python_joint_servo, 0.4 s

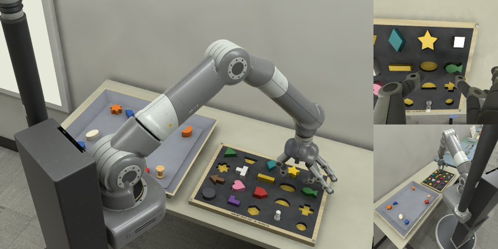R joints 6 55 -12 82 0 50 31, 685 -164 885, 2 -3 -100, 41 -91 4, 49, tips 0 -38 176, 30 124 157, 0 35 178, -30 123 159. Torso joints 839. Base. Camera -369 -734 2042, 52 57 -64, 75 -66 2
arm.servo_j([0.103, 0.960, -0.216, 1.430, -0.008, 0.868, 0.535])
arm.gripper.move(0.049)
arm.move_thumb(0.000, -0.038, 0.176)
arm.move_index(0.030, 0.124, 0.157)
arm.move_middle(0.000, 0.035, 0.178)
arm.move_ring(-0.030, 0.123, 0.159)
torso.move(0.839)
base.move(0.000, 0.000, 0.000)

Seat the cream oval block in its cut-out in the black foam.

arm.servo_j([-0.065, 0.833, -0.218, 1.705, 0.041, 0.716, 0.751])
arm.gripper.move(0.039)
arm.move_thumb(0.000, -0.035, 0.175)
arm.move_index(0.030, 0.123, 0.159)
arm.move_middle(0.000, 0.030, 0.178)
arm.move_ring(-0.030, 0.123, 0.158)
